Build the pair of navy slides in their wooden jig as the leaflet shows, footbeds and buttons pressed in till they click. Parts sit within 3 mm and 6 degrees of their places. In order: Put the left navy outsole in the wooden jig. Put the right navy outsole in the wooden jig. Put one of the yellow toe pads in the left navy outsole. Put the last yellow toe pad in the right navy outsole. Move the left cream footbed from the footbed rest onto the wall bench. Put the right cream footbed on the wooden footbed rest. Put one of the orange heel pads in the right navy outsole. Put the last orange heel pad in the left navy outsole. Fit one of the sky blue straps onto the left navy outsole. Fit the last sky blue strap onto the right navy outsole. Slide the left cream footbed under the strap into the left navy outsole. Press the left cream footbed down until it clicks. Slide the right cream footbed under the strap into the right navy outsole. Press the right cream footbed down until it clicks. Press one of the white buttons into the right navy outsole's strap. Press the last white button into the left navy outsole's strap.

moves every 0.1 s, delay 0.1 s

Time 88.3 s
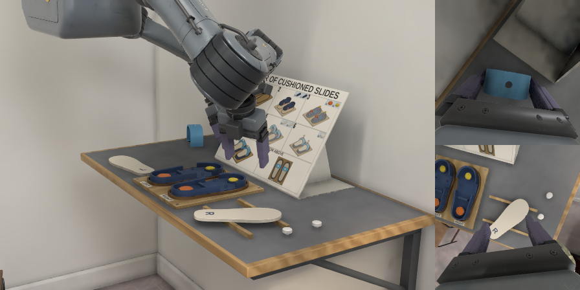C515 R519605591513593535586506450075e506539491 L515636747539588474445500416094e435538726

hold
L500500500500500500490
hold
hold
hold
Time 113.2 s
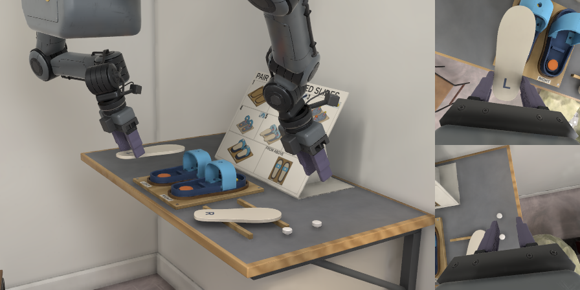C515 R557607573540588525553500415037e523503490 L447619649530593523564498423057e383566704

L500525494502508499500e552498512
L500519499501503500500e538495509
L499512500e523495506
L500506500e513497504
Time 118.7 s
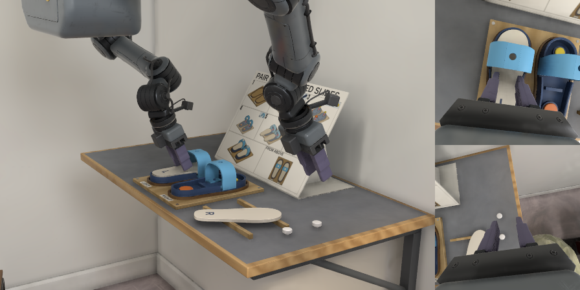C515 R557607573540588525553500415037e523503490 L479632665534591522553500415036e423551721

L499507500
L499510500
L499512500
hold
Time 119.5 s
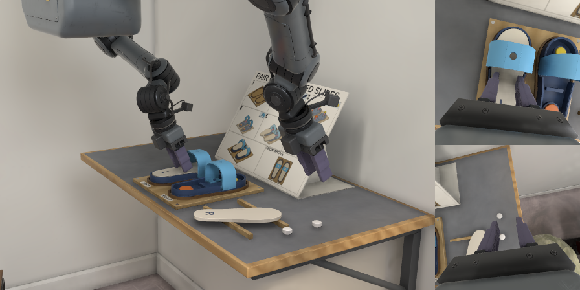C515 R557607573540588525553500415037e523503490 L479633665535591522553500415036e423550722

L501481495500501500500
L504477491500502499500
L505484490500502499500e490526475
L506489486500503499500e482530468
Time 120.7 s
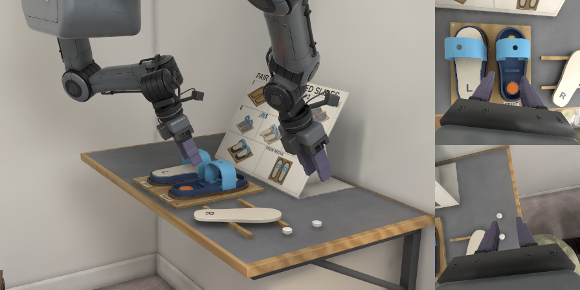C515 R557607573540588525553500415037e523503490 L487620638540591515535500406062e408577687

L515500450500510498500e540497485
L515500451500510498500e541496483
L515500452500510499500
L514501453500510499500
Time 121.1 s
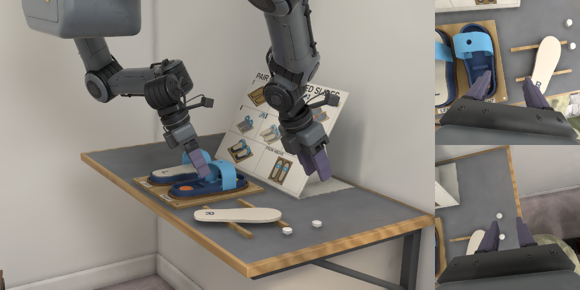C515 R557607573540588525553500415037e523503490 L494620616543590509521500402069e425576681

L514503454500509498500
L513507458500508498500
L510510466500507499500
L506511479500505500500
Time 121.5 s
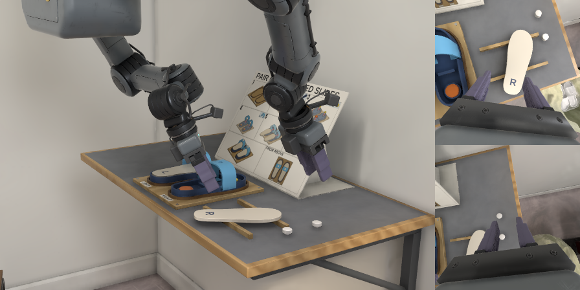C515 R557607573540588525553500415037e523503490 L500622596547588504508501400069e444570673

L502510490499503500500
L500507497
L500503499
L500501499500500500500
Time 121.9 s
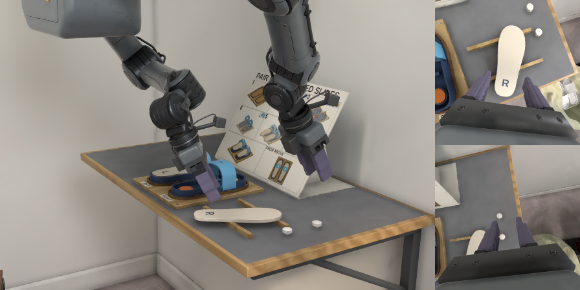C515 R557607573540588525553500415037e523503490 L501626592547588502504500400069e452565671

hold
hold
L500509501
L500517501
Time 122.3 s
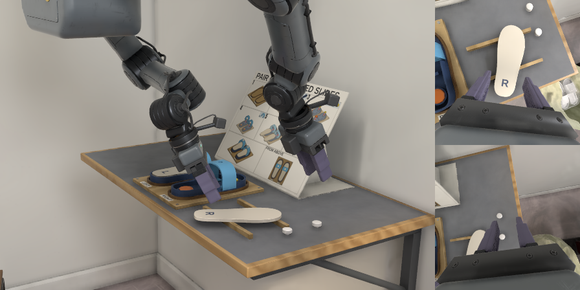C515 R557607573540588525553500415037e523503490 L501626592547588502504500400069e452565671

L501519501
L500518500
L500516500
L500513500
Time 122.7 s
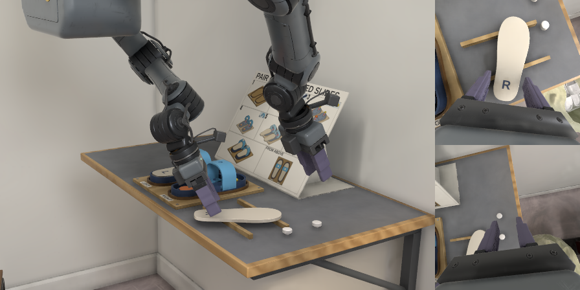C515 R557607573540588525553500415037e523503490 L501635592547588502504500400069e457561671

L500507500
hold
hold
L500500500500500500477
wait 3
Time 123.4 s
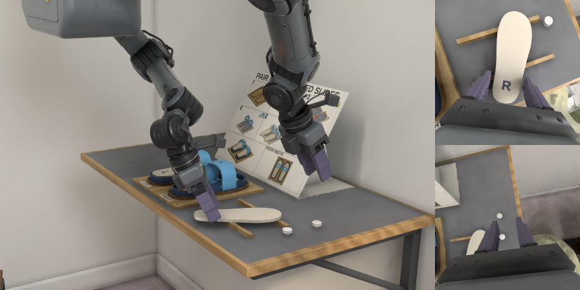C515 R557607573540588525553500415037e523503490 L501637592547588502504500400069e458560671

hold
hold
hold
hold
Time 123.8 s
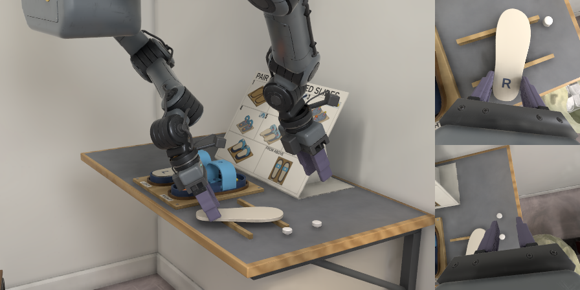C515 R557607573540588525553500415037e523503490 L501637592547588502504500400057e458560671

L499489500
L498476500
L495466503500498500500
L491460506500496500500
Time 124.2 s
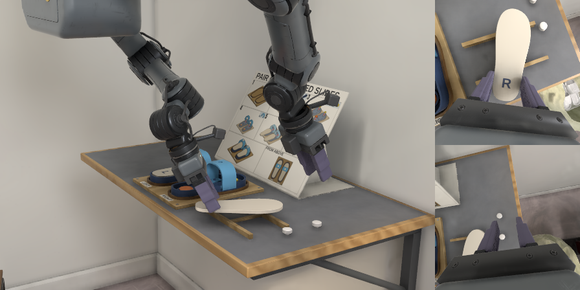C515 R557607573540588525553500415037e523503490 L501630593547588502504500400057e456562672

L482462512500493500500
L473468519500489501500
L465479526501486501500e431527488
L459489530501484500500e443515502
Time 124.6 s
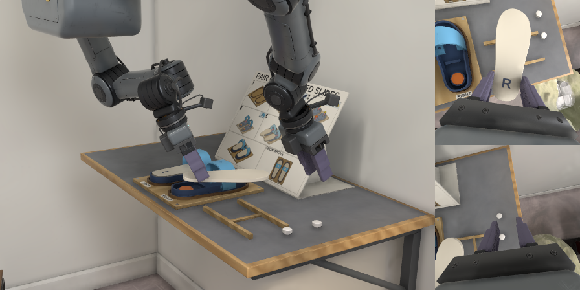C515 R557607573540588525553500415037e523503490 L491615599545589507517499401057e432576666

L458496531501483500500e455508512
L458503530501483500500e463504518
L460512526501484500500
L466520523501486499500
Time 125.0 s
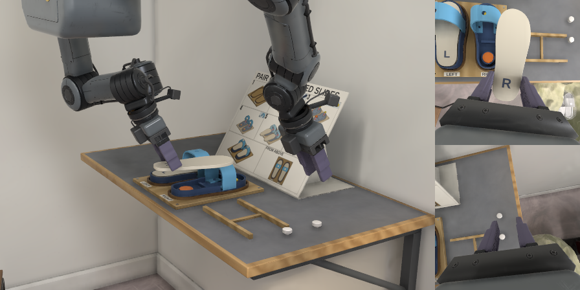C515 R557607573540588525553500415037e523503490 L473614612542589519541500409057e411581671

L475528517501490499500
L484532512500494500500
L492527506500496501500
L497519503
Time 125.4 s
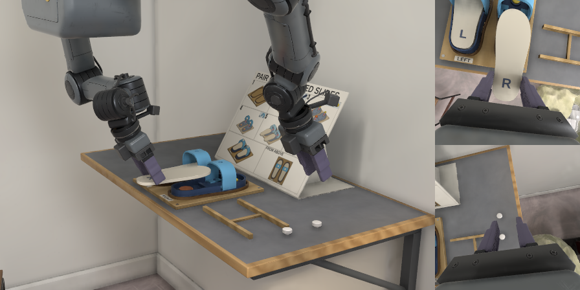C515 R557607573540588525553500415037e523503490 L463626619540588525553500415057e410579681

L498511500
L500505500
L500502499
L500501499
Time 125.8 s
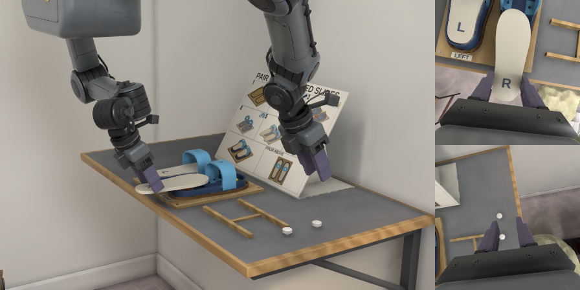C515 R557607573540588525553500415037e523503490 L463631620539588525554500416057e414578683

hold
hold
hold
L508500505500501499500
L515500510500502499500
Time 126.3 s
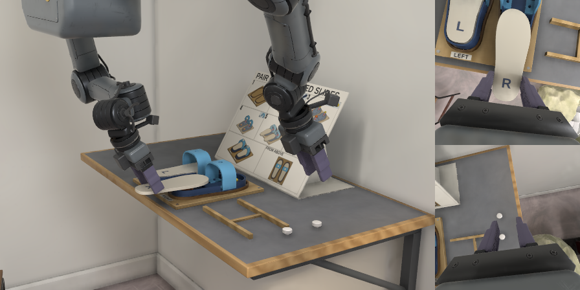C515 R557607573540588525553500415037e523503490 L463631619539588525554500416057e414578683

L520500513500502500500
L522500514
L523500514
L523500515
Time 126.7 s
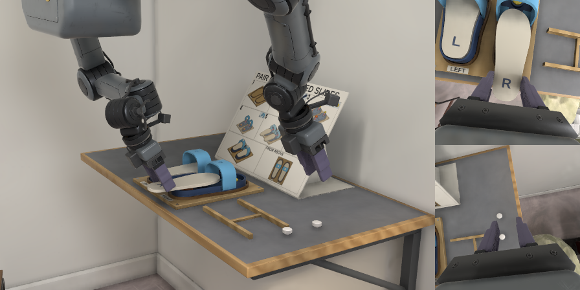C515 R557607573540588525553500415037e523503490 L471631624540588524552500414057e419576686

L523500515
L522500515
L518500511
L513500508
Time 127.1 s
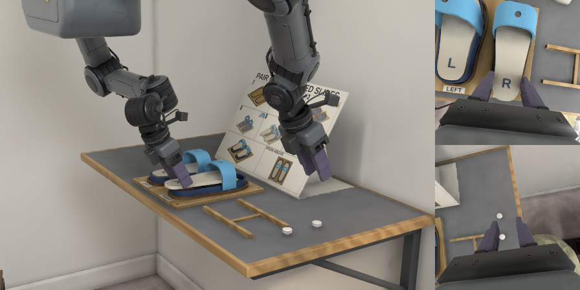C515 R557607573540588525553500415037e523503490 L481631631540588524552500414057e423573690

L508499505
L504499503
L501500501
hold
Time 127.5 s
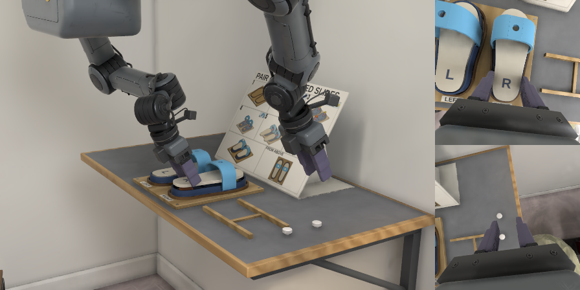C515 R557607573540588525553500415037e523503490 L485631633540588524552500414057e426572691

L500500500
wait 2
L500502500
L501504500
L501504500
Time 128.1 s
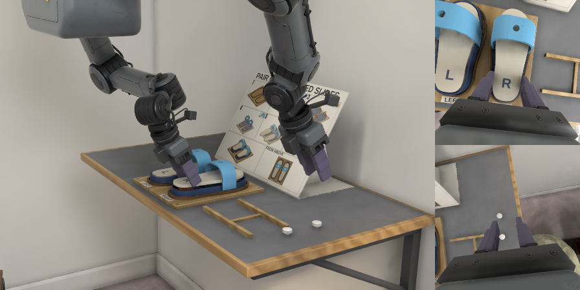C515 R557607573540588525553500415037e523503490 L485631634540588524552500414057e426572692

L500504500
hold
hold
L500500500500499500510
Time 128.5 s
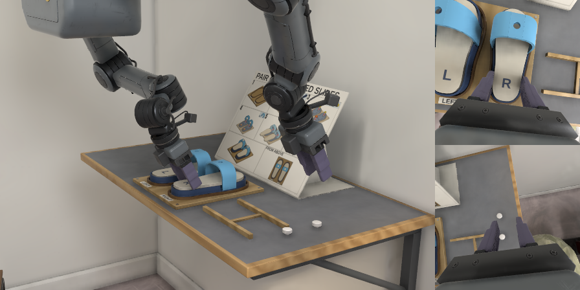C515 R557607573540588525553500415037e523503490 L485633634540588524552500414057e429571693

L500500500500499500509
hold
hold
hold
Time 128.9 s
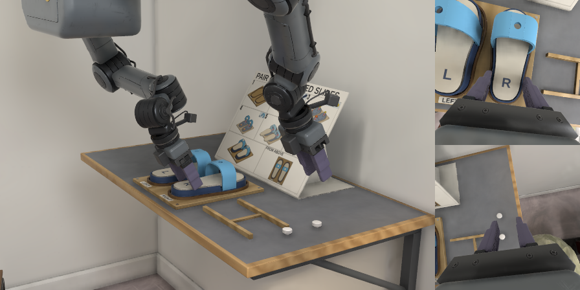C515 R557607573540588525553500415037e523503490 L485633634540588525552500415067e428571692

hold
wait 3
L501495499
L502490501
L505492504
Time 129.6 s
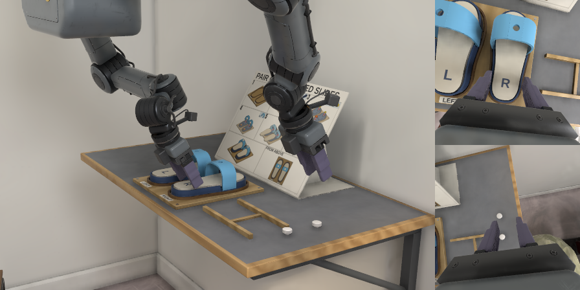C515 R557607573540588525553500415037e523503490 L486631633540588524552500415066e427572692

L510495508500500500470
L514497509
L514499509500499500500
L514500508
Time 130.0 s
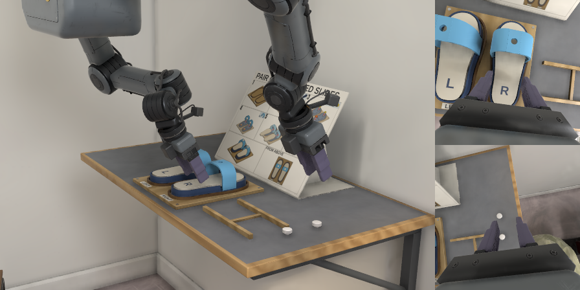C515 R557607573540588525553500415037e523503490 L490629637540588525552500415055e426572691

L512502507
L509504506
L506506504
L502507502
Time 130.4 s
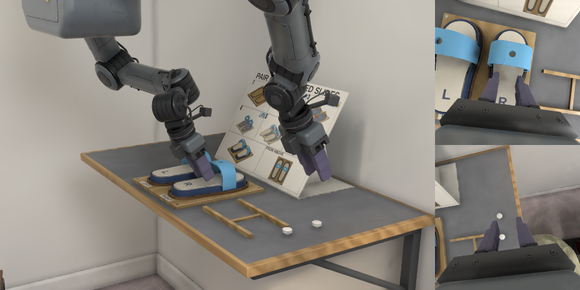C515 R557607573540588525553500415037e523503490 L495631640540588525553500415036e430570694

L500506500
L500506500
L500508500
L500510500
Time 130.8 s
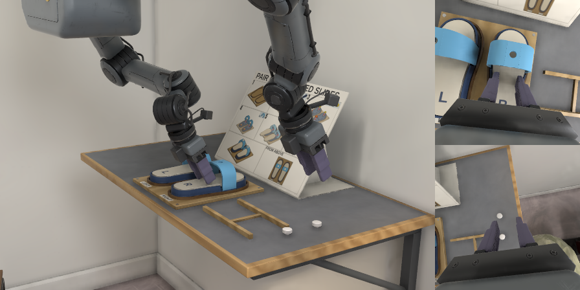C515 R557607573540588525553500415037e523503490 L495632640540588525553500415036e434567696

L499512500
hold
hold
hold
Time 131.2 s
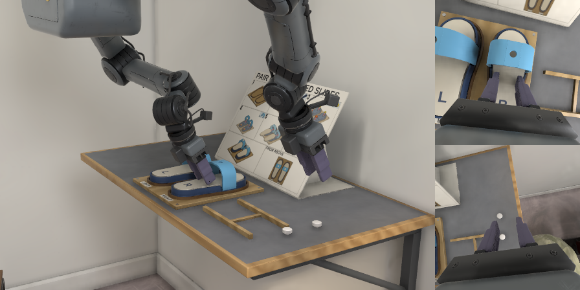C515 R557607573540588525553500415037e523503490 L495633640540588525553500415036e434567696

R502506505500503500500 L499495500
R504514511500507499500 L498478502500500500500
R505523519500510499500 L496465513e452521484
R507529523501513499500 L489466525500500499540e445515492
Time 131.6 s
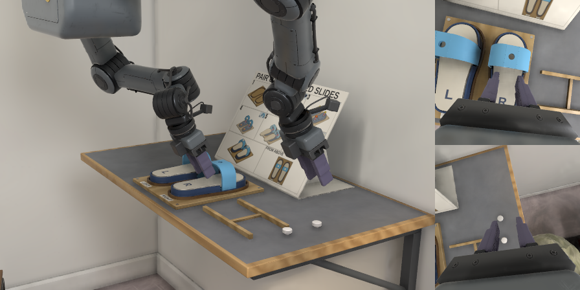C515 R558612576542588522547499412037e527505494 L495626640540588524553500415036e427572692

R507531524501512498500 L484472536501500500540e448507501
R505529519501510498500 L481479542501500500540e452501506
R503522512501507499500 L479485544500500500540
R502514506500504500500 L479489545500500499540
